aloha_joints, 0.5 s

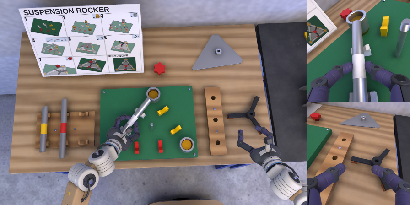R joints 19 24 -32 117 -16 -69 138, 503 -176 122, 79 15 -59, 19 -98 0, 45, tips 0 -31 146, 0 30 146. L joints 33 36 -33 85 -39 -26 124, 572 243 64, 69 -37 -62, -63 -73 -26, 16, tips 0 17 146, 0 -16 146. Torso joints 573. Base. Camera 321 171 1159, 28 -1 -96, -5 -100 0
[0.579, 0.627, -0.573, 1.479, -0.680, -0.462, 2.159, 0.12, 0.000, 0.017, 0.146, 0.000, -0.016, 0.146, 0.323, 0.426, -0.554, 2.042, -0.278, -1.196, 2.402, 0.35, 0.000, -0.031, 0.146, 0.000, 0.030, 0.146, 0.573, 0.000, 0.000, 0.000]

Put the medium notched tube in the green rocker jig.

[0.566, 0.616, -0.582, 1.448, -0.643, -0.442, 2.123, 0.01, 0.000, 0.013, 0.145, 0.000, -0.011, 0.144, 0.324, 0.426, -0.554, 2.039, -0.279, -1.195, 2.401, 0.36, 0.000, -0.031, 0.146, 0.000, 0.030, 0.146, 0.573, 0.000, 0.000, 0.000]
